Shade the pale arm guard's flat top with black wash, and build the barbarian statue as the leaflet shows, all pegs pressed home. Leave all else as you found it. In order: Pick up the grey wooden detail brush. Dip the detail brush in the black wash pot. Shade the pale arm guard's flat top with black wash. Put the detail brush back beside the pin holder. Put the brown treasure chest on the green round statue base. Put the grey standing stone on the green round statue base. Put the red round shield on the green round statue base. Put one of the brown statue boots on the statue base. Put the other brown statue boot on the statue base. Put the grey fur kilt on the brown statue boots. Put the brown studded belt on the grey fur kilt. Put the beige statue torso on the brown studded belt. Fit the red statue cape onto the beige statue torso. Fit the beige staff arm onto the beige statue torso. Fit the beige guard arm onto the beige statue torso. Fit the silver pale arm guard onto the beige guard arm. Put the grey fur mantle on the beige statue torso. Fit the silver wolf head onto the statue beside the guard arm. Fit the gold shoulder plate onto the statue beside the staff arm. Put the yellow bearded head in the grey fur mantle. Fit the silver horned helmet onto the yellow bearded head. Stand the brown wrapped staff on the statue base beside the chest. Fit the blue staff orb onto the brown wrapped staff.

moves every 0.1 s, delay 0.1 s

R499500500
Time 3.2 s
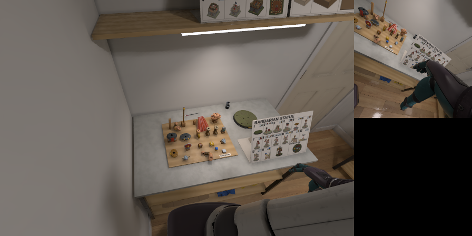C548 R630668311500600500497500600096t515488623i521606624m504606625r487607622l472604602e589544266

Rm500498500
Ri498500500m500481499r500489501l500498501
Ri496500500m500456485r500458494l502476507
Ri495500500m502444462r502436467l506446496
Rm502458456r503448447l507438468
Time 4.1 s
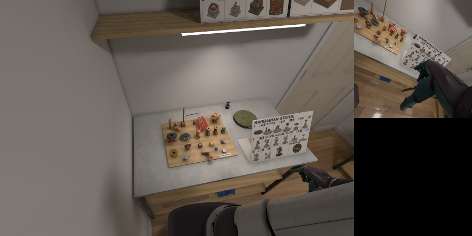C548 R630668311500600500497500600071t515488623i516605624m506543578r490539571l479539562e589544266

R496498501t500511501i499489501
R492496504t500514501
R483491511t500514499i500485496
R472486519500499501500t500511493i500487489
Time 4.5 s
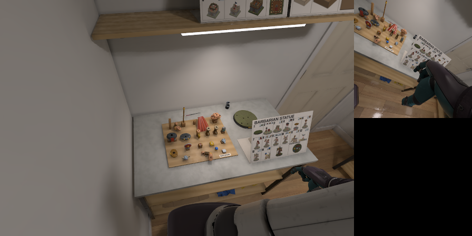C548 R627666313500600500497500600048t515503624i515589623m506543574r490540567l479539559e587543266

R461481527t500513485i501486483
R453477532500499502500t500511485i501489487
R448475535500499502500t501511489i502490493
R446474536500499502500t502513495i502490499
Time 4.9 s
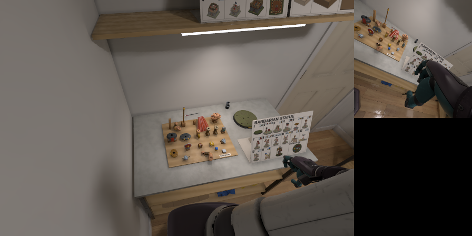C548 R612659324498600500496500600026t516518608i516574608m506543574r490540567l479539559e576536269

R446474536500498502500t502515498i502488500
R446474537t501510499i500495500
R447474537500498502500i500495500
R447474537500499502500t500502500i500497500
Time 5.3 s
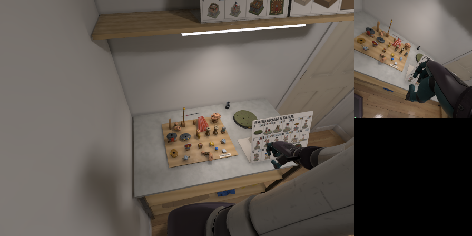C548 R594650336496600499494500600009t517530606i517565608m506543574r490540567l479539559e563531271

R447474536500499502500t500496500i501496499
R447474536500499503500t500504497i502488495m500500498r500500497l500500498
R447474536t500500499i500497499m500501500r500500499l500499500
R447474536500498502500t501509497i501493497m500500498r500501498l500500499
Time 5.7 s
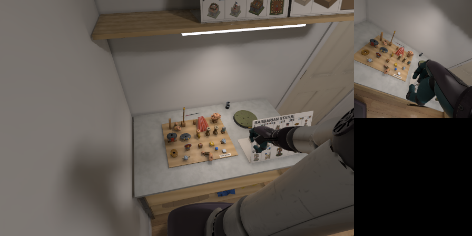C548 R579643347494600499493501600004t517531605i519557605m506543573r490540565l479539558e551529270

R447474537501498502500t500500501i499506502m500500502r500500501l500500501
R447474537501499502500i499505502l500500501
R447473537500499503500
R447473536t500498501
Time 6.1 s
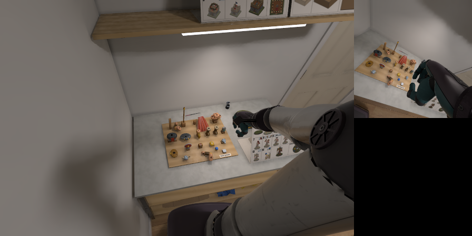C548 R561634360492600499491500600006t517532606i518562608m506543574r490540566l478539559e545528269

R447473536500499502500
R448474536501499502500
R450475535501499502500
R453477532500499503500
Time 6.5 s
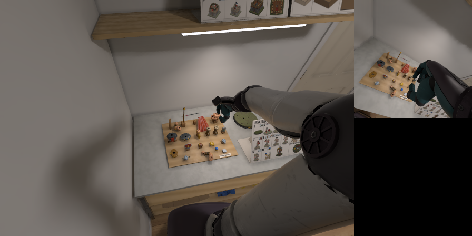C548 R543625372490600499489500599007t518531606i518563608m506543575r490540566l478539559e545528271

R462480526
R472485519
R482490512
R489494507
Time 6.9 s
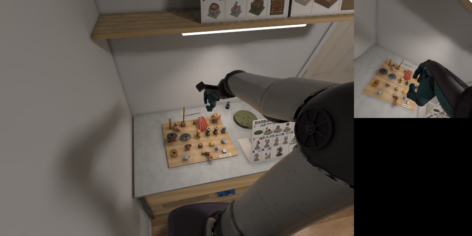C548 R532620379489599498489501599007t518531606i518563608m506543575r490540566l478539559e545528275

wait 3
R501499499
hold
hold
R501498498
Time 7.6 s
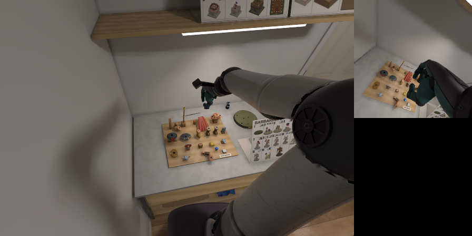C548 R531619381488599498489500599007t518531606i518563608m506543575r490540566l478539559e545528275

hold
hold
hold
hold
B501497501
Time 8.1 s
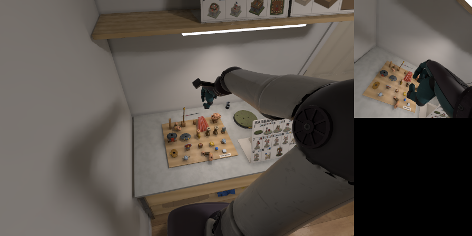C548 R531619380488599498489500599007t518531606i518563608m506543575r490540566l478539559e545528275

B505488505
B510475511
B515463516
B519454520
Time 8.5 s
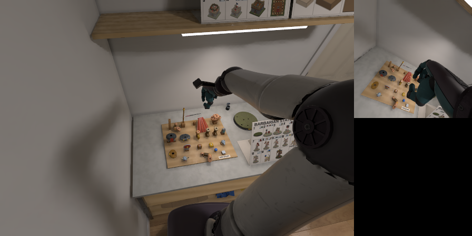C548 R535622381488599498488500599007t518531606i518563608m506543575r490540566l478539559e550531277

B523447523
B525443524
B525442525
B524444525
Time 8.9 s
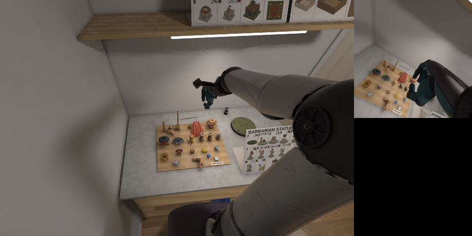C548 R533621380488599498489500599007t518531606i518563608m506543575r490540566l478539559e547530275

B522448523
B519455519
B515464515
B510475511
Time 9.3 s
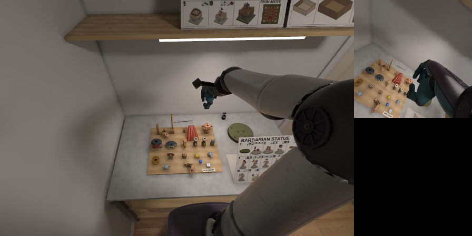C549 R531626379488599498487500599007t518531606i518563608m506543575r490540566l478539559e544535273

B505487506
hold
hold
hold
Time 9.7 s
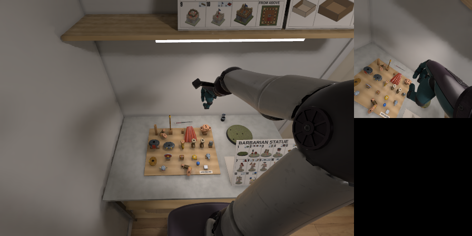C548 R527620378488599499490500599007t518531606i518563608m506543575r490540566l478539559e541529272

R502500500
hold
hold
hold
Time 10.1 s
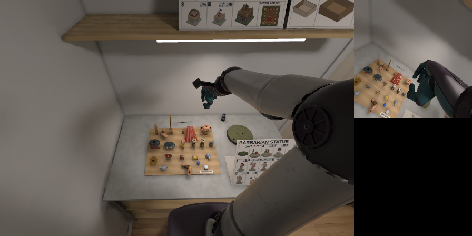C548 R529620379488599498490500599007t518531606i518563608m506543575r490540566l478539559e542529273

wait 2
R501502499
R501506499e500506500
R501511499e500512500
R500516499e499518499
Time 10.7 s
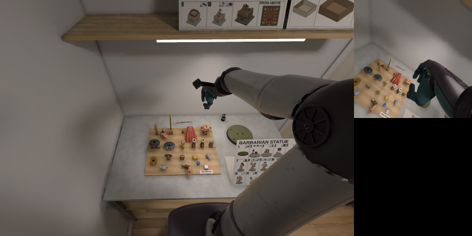C548 R529622379488599498490500599007t518531606i518563608m506543575r490540566l478539559e542531274

R500520499e500522499
R501525498e500525500
R501530498e501527501
R501532498e501528503
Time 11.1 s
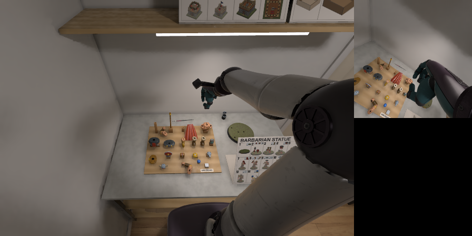C548 R530623379488599498490500599007t518531606i518563608m506543575r490540566l478539559e544533274

R501530499e501527502
R501527499e501527501
R501526499e500527500
R500526499e500527500
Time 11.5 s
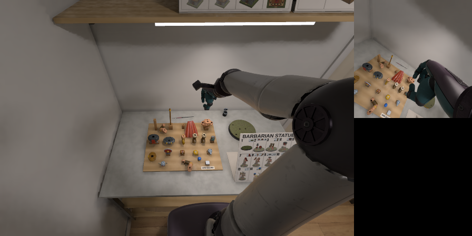C548 R529622380488599498489500599007t518531606i518563608m506543575r490540566l478539559e543531276

R500527499e500527500
R500526499e500527500
R501527498e500527500
R501526498e500527499
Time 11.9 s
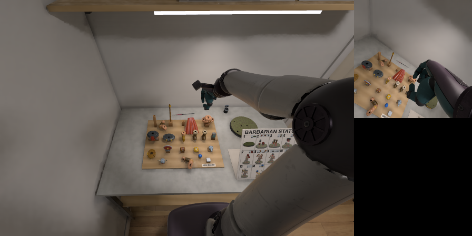C548 R529624377488599498489500599007t518531606i518563608m506543575r490540566l478539559e543533272

R501527498e500527500
R501526499e500527500
R500525499e500527500
R500526499e500527500
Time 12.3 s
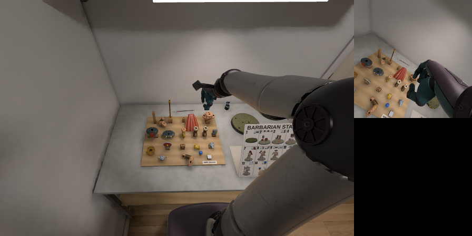C548 R533628378488599498490500599007t518531606i518563608m506543575r490540566l478539559e546536273

R500526499e500527500
R501527499e500527500
R501526499e499527500
R501526499e500527500
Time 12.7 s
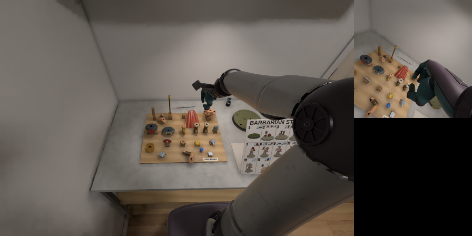C548 R528626379488599498490500599007t518531606i518563608m506543575r490540566l478539559e542534275

R501526499e500527500
R501526499e500527500
R501526499e500527500
R500526499e500527500
